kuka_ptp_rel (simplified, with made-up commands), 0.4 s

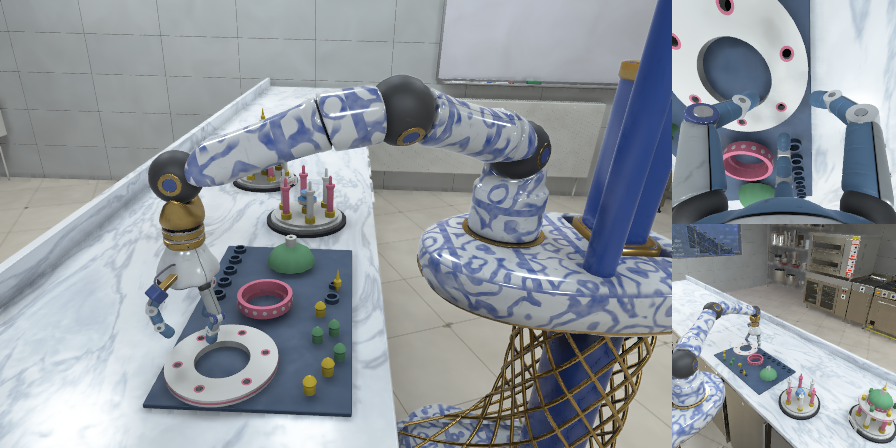R joints -43 68 -45 58 44 69 43, 620 249 50, 0 0 -100, 78 -63 0, 65, tips 0 -40 147, 35 20 147, -35 20 147. Torso joints 581. Base. Camera 389 849 509, 1 -91 -41, -100 -2 2

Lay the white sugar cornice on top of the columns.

PTP_REL {A1 0.08, A2 0.39, A3 0.20, A4 -0.07, A5 0.09, A6 -0.37, A7 0.00}
